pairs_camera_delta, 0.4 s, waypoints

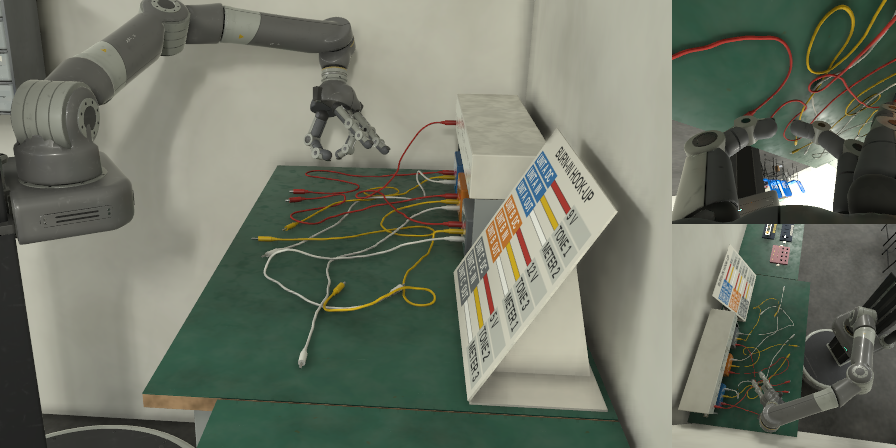R -6 -148 1765, -1 99 -12, 75 -7 -66, 16, tips 0 -21 158, 30 122 159, 0 18 160, -30 124 157. Base. Camera 560, 0 -94 -35

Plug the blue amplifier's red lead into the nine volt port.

position x=-33 y=+26 z=+2 rotation rx=+3.7 ry=+25.8 rz=+16.5 grip=+1 thumb thumb_x=+0 thumb_y=-1 thumb_z=+1 index index_x=+0 index_y=+3 index_z=-3 middle middle_x=+0 middle_y=+0 middle_z=+0 ring ring_x=+0 ring_y=+0 ring_z=+0
